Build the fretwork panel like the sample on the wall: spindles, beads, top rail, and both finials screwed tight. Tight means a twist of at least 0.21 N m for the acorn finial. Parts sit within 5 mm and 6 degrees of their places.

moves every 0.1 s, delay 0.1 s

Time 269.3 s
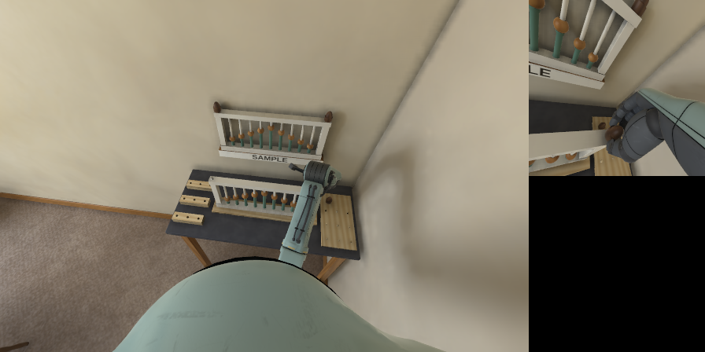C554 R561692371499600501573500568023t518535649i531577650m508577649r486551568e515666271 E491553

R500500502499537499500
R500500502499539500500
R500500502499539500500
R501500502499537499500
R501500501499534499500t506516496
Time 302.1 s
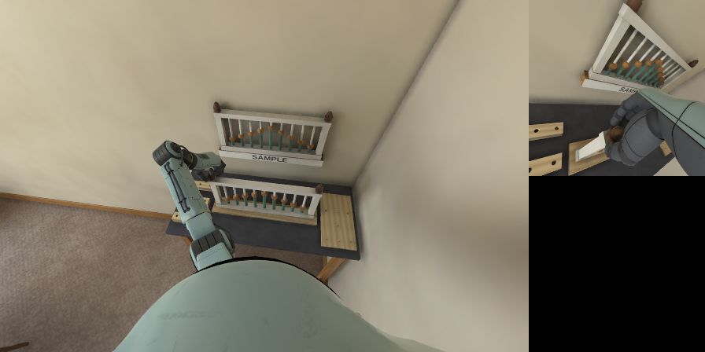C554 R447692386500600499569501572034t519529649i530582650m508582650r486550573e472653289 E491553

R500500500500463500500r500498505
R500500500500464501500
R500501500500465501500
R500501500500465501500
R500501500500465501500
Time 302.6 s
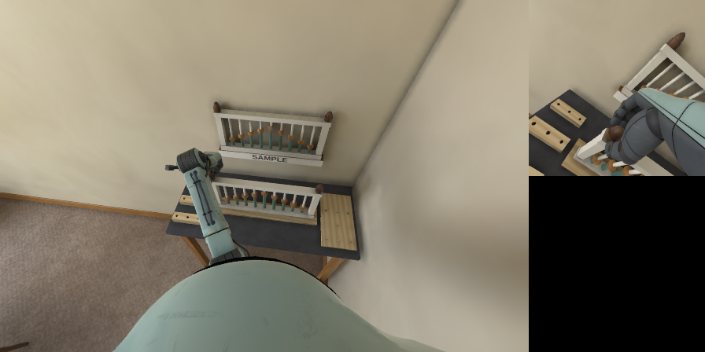C554 R447691386501600500506500600033t519530649i530582650m508582650r486548580e483661281 E491553

R501500500500466501500
R501501500499466501500
R500501501499466501500
R500501501499465501500
R500500500499465500500
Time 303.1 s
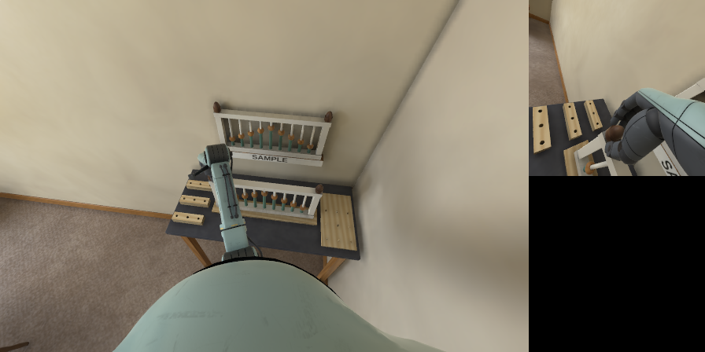C554 R447691386501600501443500582033t519530649i530582650m508582650r486548580e490660284 E491553

R500500500499465500500
R500500500499463501500
R500500500499461501500
R500499500498462500500
R500499500498465500500
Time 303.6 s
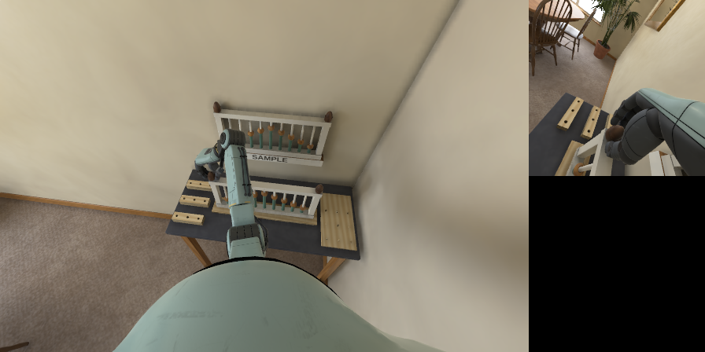C554 R447692386500600501403500526033t519530649i530582650m508582650r486548580e492651299 E491553

R500499500499467500500
R500499499499469500500
R500499499499472500500
R500499500500475500500
R500499501500479500500
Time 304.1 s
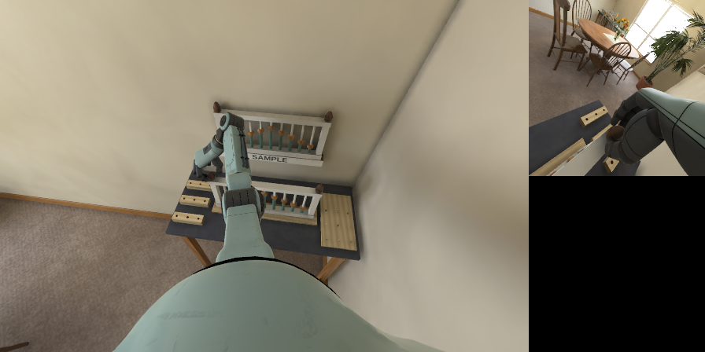C554 R447691385500600500406500465033t519530649i530582650m508582650r486548580e489633317 E491553

R500499500500487500500
hold
hold
hold
R500500500500502500500t500504500i500496500m500497500
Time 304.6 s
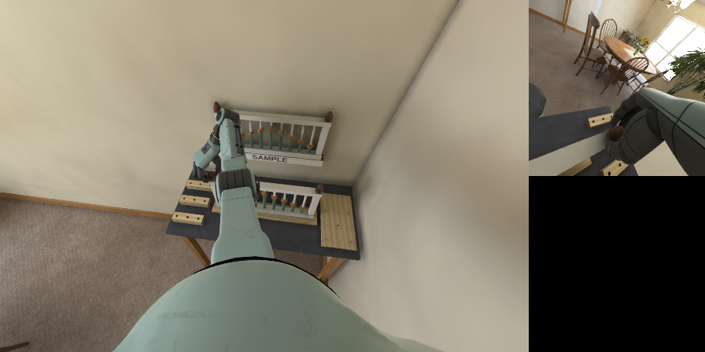C554 R447691386500600500416500446033t519530649i530582650m508582650r486548580e486624323 E491553

Rt500506500i500495500m500495500
Ri500495500
R500500500500502500500t500500499m500495500
R500500500500506500500t500503499m500499499
R500500500500512500500t501510498i500496499m500497499r500500498
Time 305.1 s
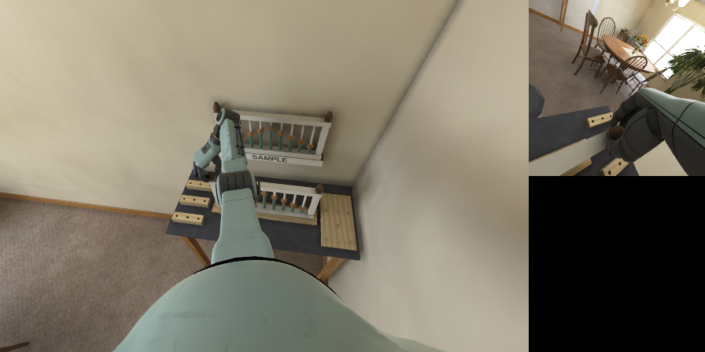C554 R447691386500600500414500448026t519533649i531578650m508578650r486548580e486625322 E491553

R500500500500519500500t502516496i499493498m500495498r500500496
R500500500500524500500t502517496i499492498m500494498
R500500499500527500500m500493498r500500496
R500500499500531500500r500500497
R499500499500533500500i498491497r500500497
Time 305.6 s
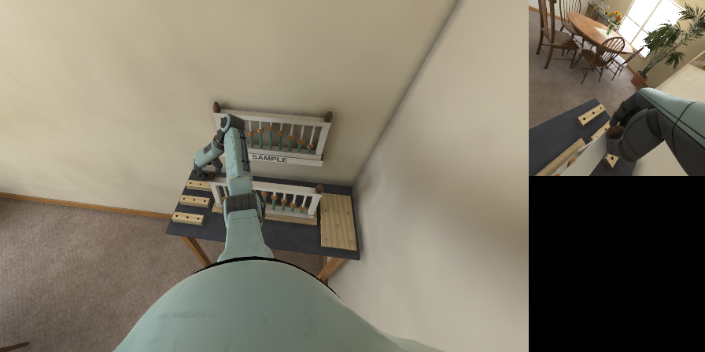C554 R447691386500600500401500484023t518535648i531577650m508577650r487548575e490640311 E491553

R499500500500535500500t504516496r500501497
R500500500500536500500
R500500500501537500500i499492498r500501497
R499500500501537500500
R499500500500536500500r500501497
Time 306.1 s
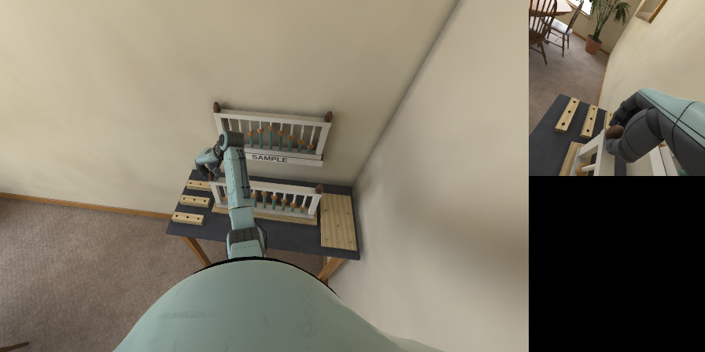C554 R447691386500600500413500549023t519535649i531577650m508577650r486549571e492655293 E491553

R499500500500535500500
R499500500501534500500
R499500500501534499500m500494497r500501499
R499500500500534499500
R499500501500534500500
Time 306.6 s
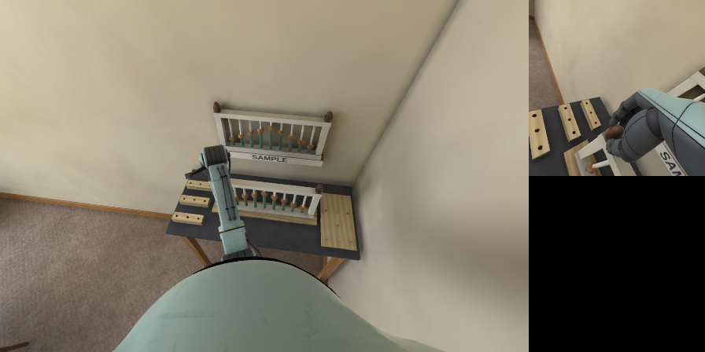C554 R447691385500600500463500593023t519535649i531577650m508577650r486551567e488661282 E491553

R500500501500534499500
R500500501500534499500
R499500501500534499500
R500500501500536499500
R500500501499537499500
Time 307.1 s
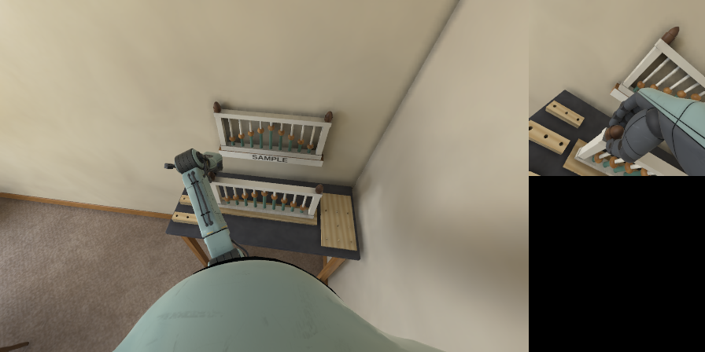C554 R447691386499600500527500596023t519535649i531577650m508577649r486551567e480660282 E491553

R500500501499538499500
R500500501499539499500
R500500501499539499500
R500500501499537499500
R501500501499533499500t505516496
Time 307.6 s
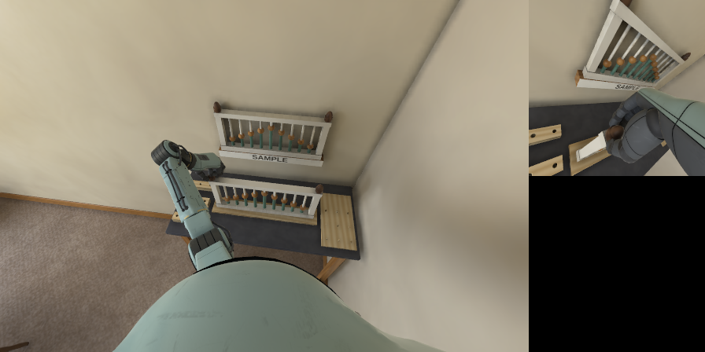C554 R447692386499600501584500554023t519535649i531577650m508577649r486551567e468649293 E491553

R501500501499531499500
R501500501499529500500
R501500501498526500500
R501500501498522500500
R501500501499519500500
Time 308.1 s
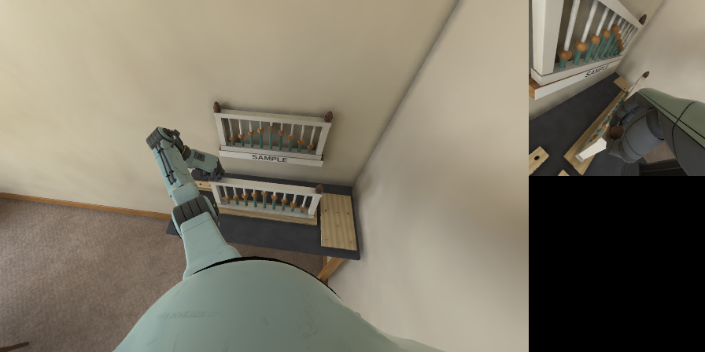C554 R446692386500600501600500499023t519535649i531577650m508577649r486551567e460631308 E491553

R501499501499514500500
hold
hold
R501499500499500500500
Rt505515496
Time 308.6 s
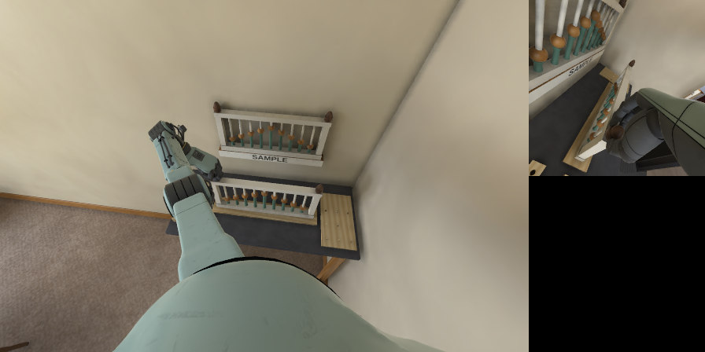C554 R446692386500600501598500479023t519535649i531577650m508577649r486551567e458621314 E491553

Rt502507498i499496499m500497499
R502499500499498500500t499500500i500501500m500501500
R501499501499494500500
R501500500499490500500t500500499i500501500m500501500
R501500500499484500500t501500500i500501500m500501500
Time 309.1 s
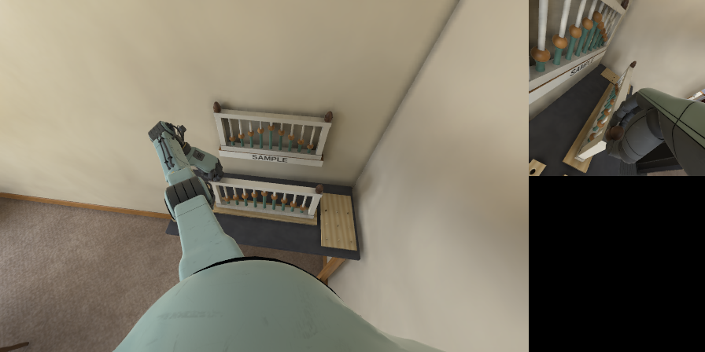C554 R447691386500600501598500483026t519533649i531578650m508578650r486551567e458623313 E491553

R500500499500478500500t500499500i500502500m500501500
R500500499500475500500t500497500i500504500m500504500
R500500498500472500500
R500500499500469500500t500499500m500502500r500499502
R501501500500467499500r500499506
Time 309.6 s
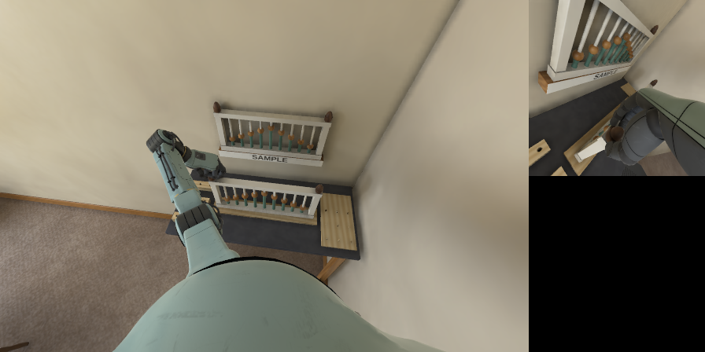C554 R447691386499600500597501524033t519529649i531582650m508582650r486551567e463640301 E491553

R501501500500465500500r500499508
R500501499500463500500r500499507
R500500499501462500500r500499506
R500500500501462501500r500499504
R500501500500463501500r500499503
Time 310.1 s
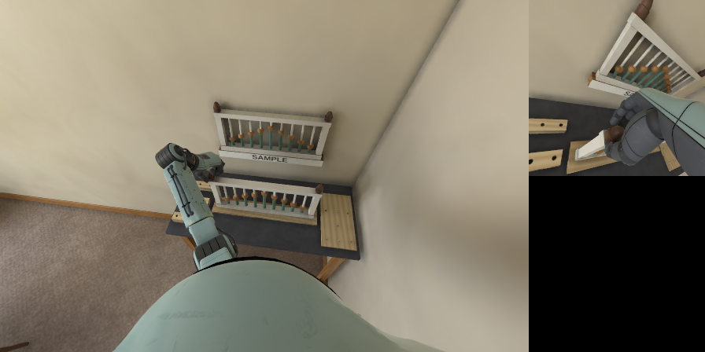C554 R447691386501600500559500581034t519529649i531582650m508582650r487549577e474655287 E491553

R500501500500463500500
R501501500500464500500
R500501500500465501500
R500501500500466501500
R500500500500466501500
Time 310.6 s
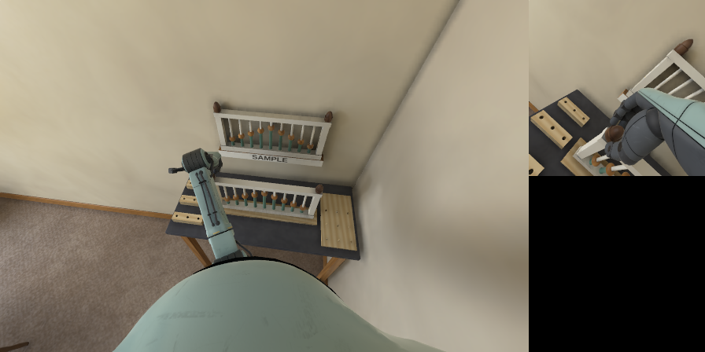C554 R447691385501600500493500600034t519530649i531582650m508582650r487548580e485661280 E491553

R500501500499466501500
R500501501499466501500
R500501501499466501500
R500500501499465501500
R500500500499464501500
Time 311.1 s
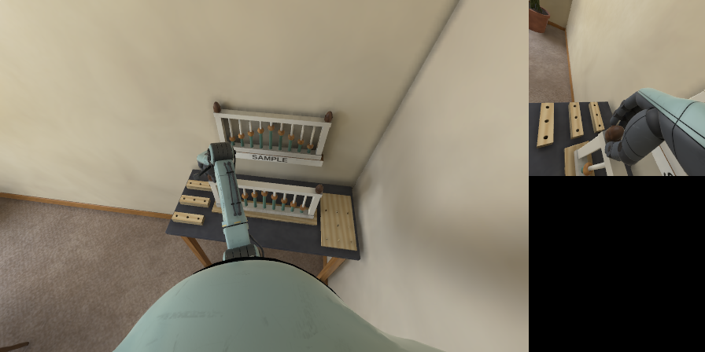C554 R447692386501600501434500575034t519530649i531582650m508582650r487548580e490659286 E491553

R500500500499463501500
R500500500498462500500
R500500500498462500500
R500499501499464501500
R500499500499467501500
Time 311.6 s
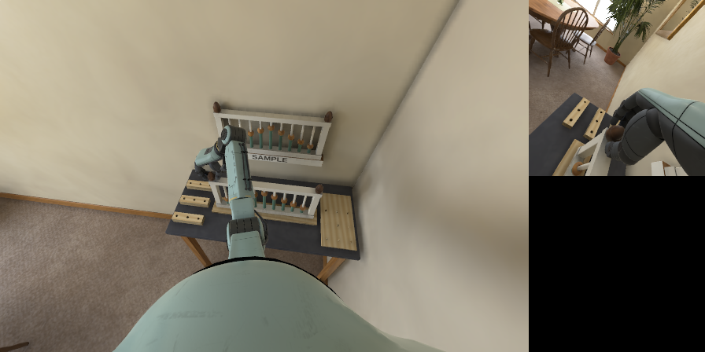C554 R447692386501600501401500513034t519529649i531582650m508582650r487548580e492648303 E491553

R500499499499469500500
R499499499500472500500
R499499500500475500500
R500499500500478499500
R501499500500486499500
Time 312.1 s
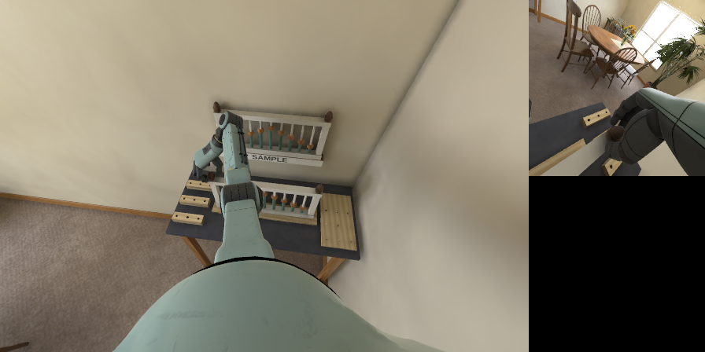C554 R447692386499600500410500457034t519530649i531582650m508582650r487548580e488630319 E491553

hold
hold
R500499500
Rt500502500i500498500m500499500
R499500501500501500500t500505500i500494500m500496500
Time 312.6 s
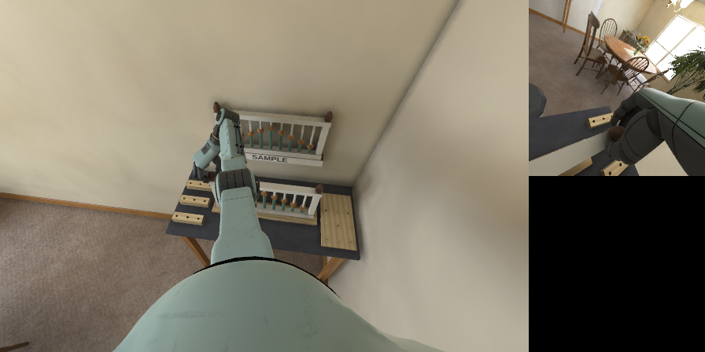C554 R447691386500600500416500446034t519530649i531582650m508582650r487548580e486624323 E491553

R500500500500502500500t500506500m500495500
R500500500t500505500i500494500m500495500
R500500500500501500500t500500499i499499499m500495500
R500500499500505500500t501506498i499496499m500498499r500500499
R500500500500510500500t501512497i499494498m500497498r500500497
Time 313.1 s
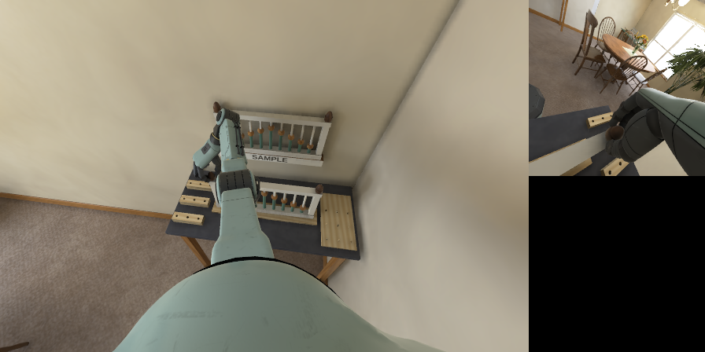C554 R447691386500600500415500448026t519532649i531577651m508577650r487548580e486624322 E491553

R501500500500517500500t502518496i499492498m499495497r500500496
R500500500500524501500r500500496
R500500500500527501500m500494498r500500497
R500500500500530500500i498492498m500494498r500500497
R499500500500533500500t503515496r500501497
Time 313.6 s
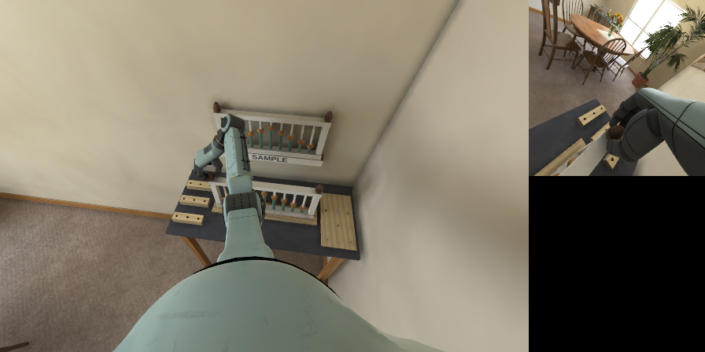C554 R447692386500600500402500481023t518535649i531576650m508577649r487548575e490639312 E491553

R499500500500535500500
R499500500500536500500r500501497
R500500500501537500500
R500500500501537500500r500501497
R499500500500536500500
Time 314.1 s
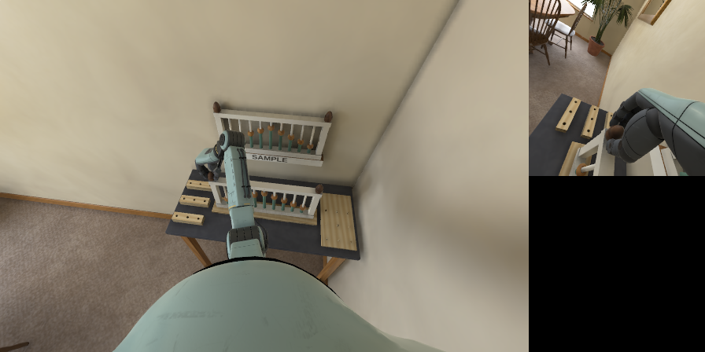C554 R447692386500600500412500547023t519535649i531577650m508577649r487550570e492654294 E491553

R499500500500535500500
R500500500501534500500i499491497r500502499
R500500501501534499500
R499500501500534499500
R500500501500534500500
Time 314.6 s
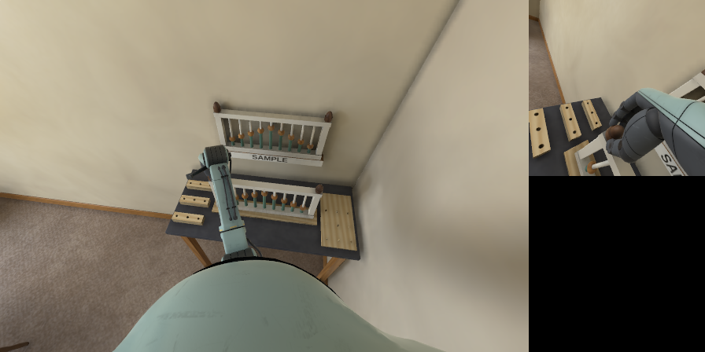C554 R447692386500600500461500592023t519535649i531576650m508577649r486552568e488661282 E491553

R500500501500534500500
R500500501500534499500
R500500501500534499500
R500500501500535499500
R500500501499537499500
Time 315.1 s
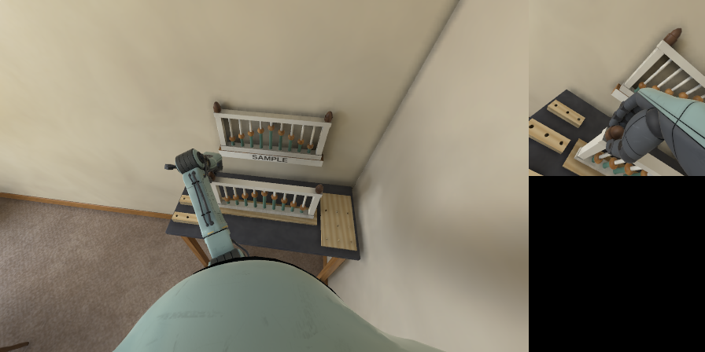C554 R447692386499600500525500597023t519534649i531576650m508577649r486552568e481660281 E491553

R500500501499538500500
R500500501500539500500
R501500501499539499500
R501500500499538499500
R501500500499534499500
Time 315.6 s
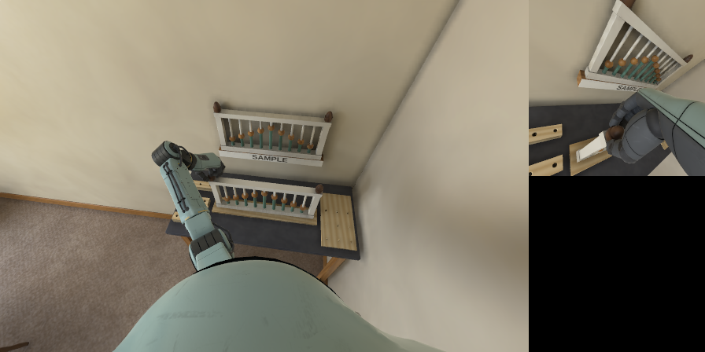C554 R447692386499600501583500556023t518534649i531576650m508577649r486552568e469649293 E491553

R501500500499531500500
R501500501499530500500
R501500500498526500500
R501500500498522500500
R501500500499520500500
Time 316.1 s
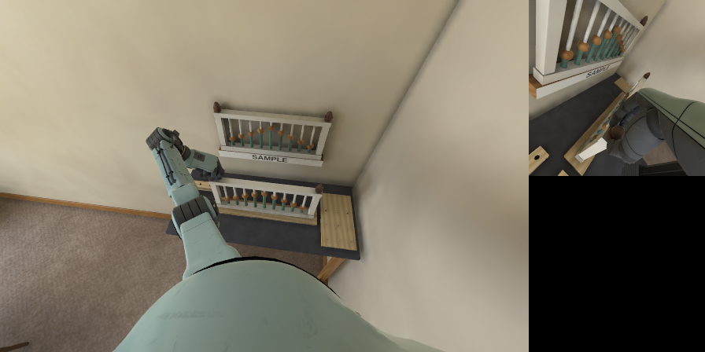C554 R446692386500600501600500501023t518534648i531576650m508577649r486552568e460632307 E491553

R501499500499516500500
hold
hold
hold
Rt503509498i499496499m500497499
R501500499499498500500t500501500i500499500m500499500
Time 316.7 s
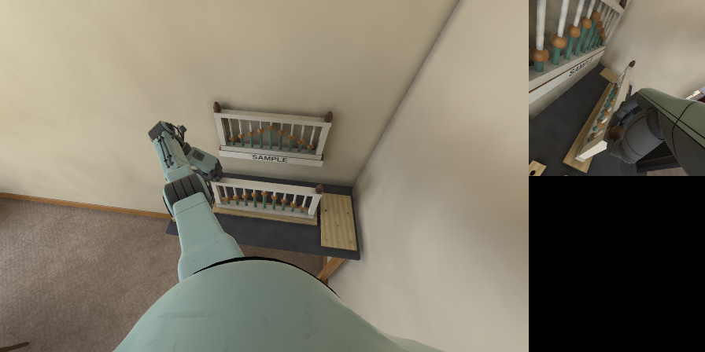C554 R447692386500600501598500479023t518534648i531576650m508577649r486552568e458620314 E491553

R501500500499493500500t500499500i500501500m500501500
R501500500499488500500
R501500499499481500500t500500499i500501500m500501500
R500500499499476500500t500500499i500501500m500501500
R500501499500474500500t500498500i500503500m500503500
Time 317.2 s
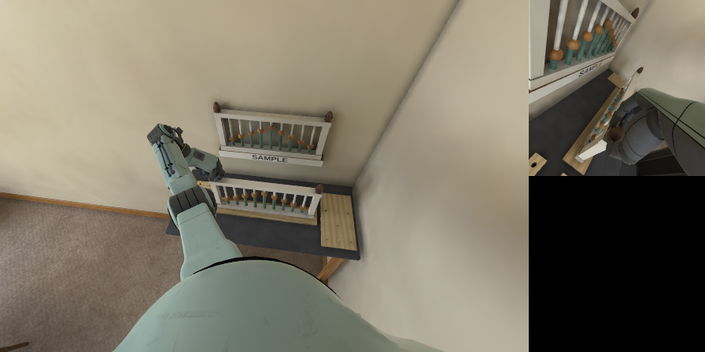C554 R447692386500600500600500498027t518532649i531577650m508579650r486552568e460630308 E491553

R501500499500471500500t500497500
R501501499500468500500i500502500
R500501500500466500500t501500500i500502500r500498504
R500501500500464500500r500499506
R500500500501462500500r500499506
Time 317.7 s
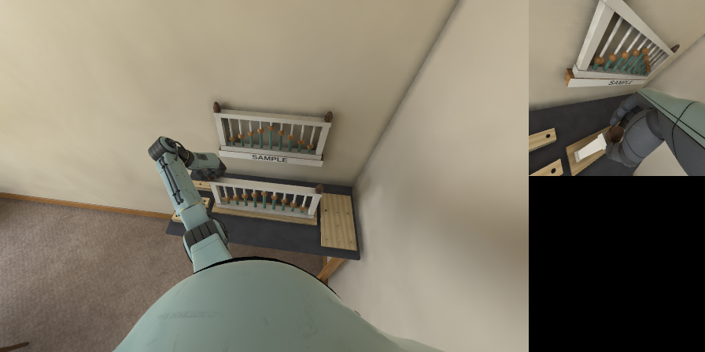C554 R447692386500600499585500553033t518529648i531581650m508582650r487552569e467648294 E491553

R500500499501462501500t501500500r500499506
R500500499500463501500m500501500r500498505
R501501500500463500500r500498504
R500501500500464500500r500499503
R500501500500465501500
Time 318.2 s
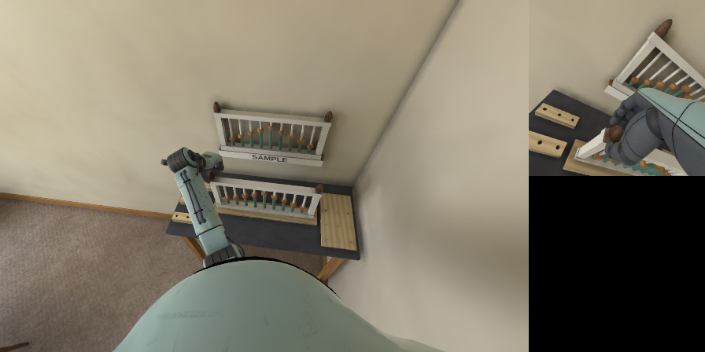C554 R447692386501600500528500596033t519530648i531582650m508582650r487549578e480659282 E491553

R500501501500465501500
R500500501500466501500
R500501500499467501500
R500501500499467501500
R500501501499466501500
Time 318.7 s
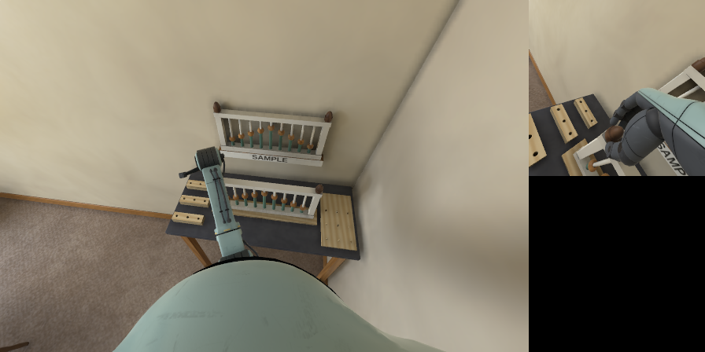C554 R447692386501600500463500593033t519530648i531582650m508582650r487548580e488661282 E491553

R500500501499466501500
R500500500499465501500
R500500500499464501500
R500500500499464501500
R500500500499463500500
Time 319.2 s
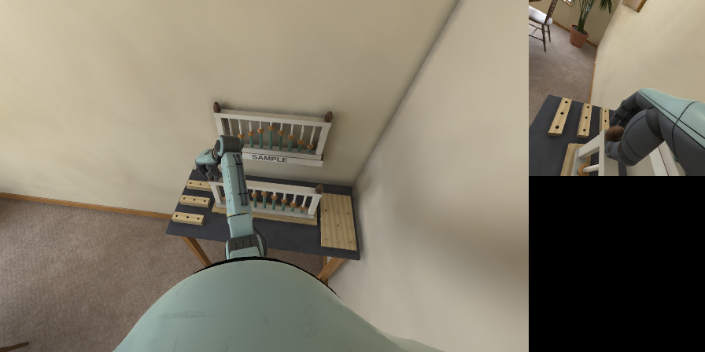C554 R447692386500600501413500550033t519530648i531582650m508583650r487548580e492655293 E491553

R500500500499463500500
R500499500499466500500
R499499500499469500500
R499499500499470500500
R500499500499473500500
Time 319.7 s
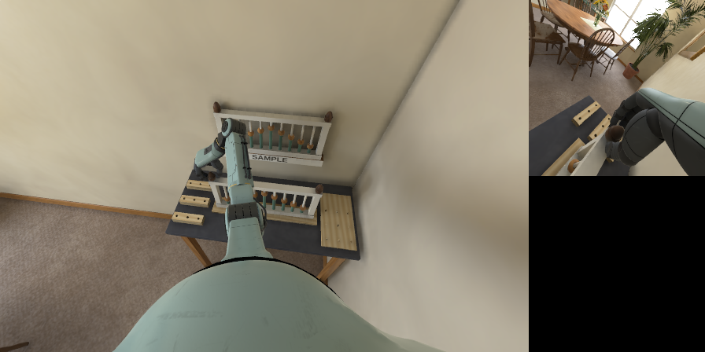C554 R446692386500600501401500486033t519530648i531582650m508583650r487548580e490641310 E491553

R500499500499476500500
R500500500500479500500
R500499500500487500500
R500499500500495500500
hold
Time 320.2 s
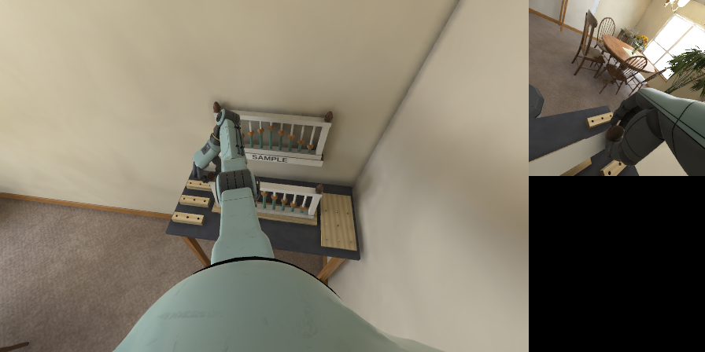C554 R446692386500600500415500447033t519530648i531582650m508583650r487548580e486623323 E491553

hold
R500500500500502499500t500502500i500497500m500497500
Rt500505500i500495500m500495500
R500500500500501500500t500509500i500495500
R500499500500502500500t500499500i499495500m500495500
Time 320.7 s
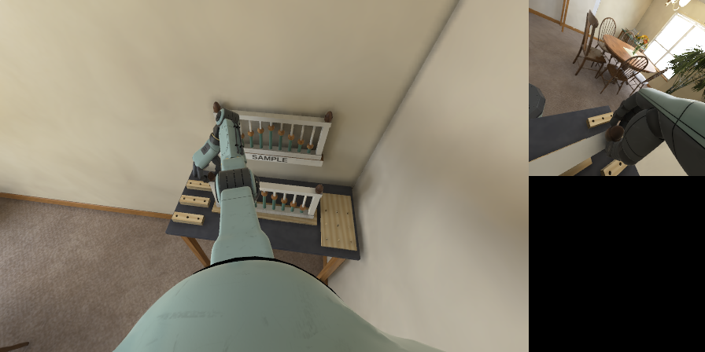C554 R446692386500600500415500447029t519531648i531579650m508580650r487548580e486623323 E491553

R500500499500506500500i499499500m500495500
R500500499500511500500t501504499i499498499m500499499
R500500500500518500500t501512498i500496499m500499499r500500498
R500500501500524501500t502517496i499494498m500496497r500500496
R500500500500526501500t502518496i499492498m500494498
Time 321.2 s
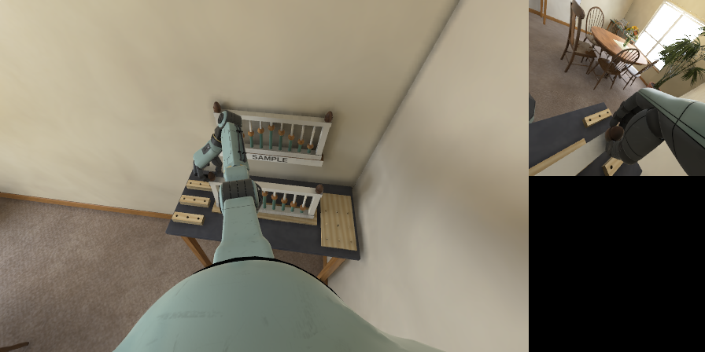C554 R447692386501600500407501463025t519532649i531577650m508577650r487548579e488632317 E491553

R500500500500530500500t502516496m500494498r500500496
R499500500500534500500r500500497
R499500499501535500500r500500497
R499500500501536500500r500501497
R499500500500537500500
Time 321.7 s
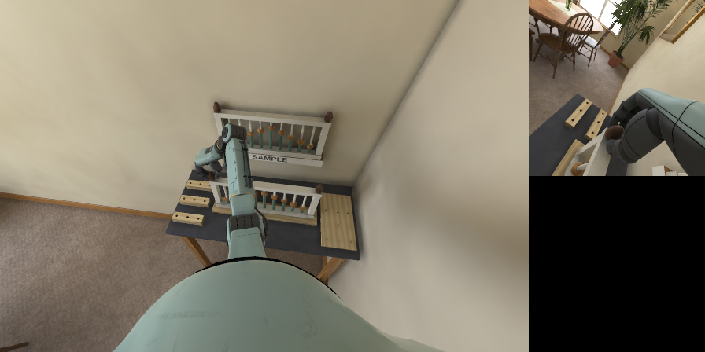C554 R447692386500600500402500522023t518534648i531576650m508577649r487549573e492649301 E491553

R499500500500537500500t503515496r500501497
R499500500500536500500
R499500500501534500500r500501497
R499500500501534499500
R499500501500534499500
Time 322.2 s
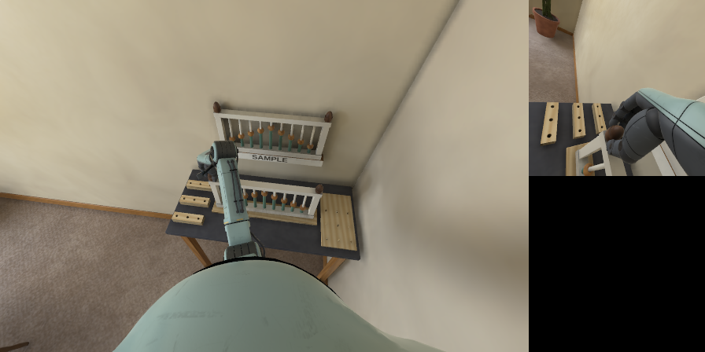C554 R447692386499600500439500579023t518534648i531576650m508577650r487550569e490660285 E491553

R499500501500534500500t504516496r500501499
R499500501500534500500
R499500501500534499500
R499500501500534499500
R499500501500535499500
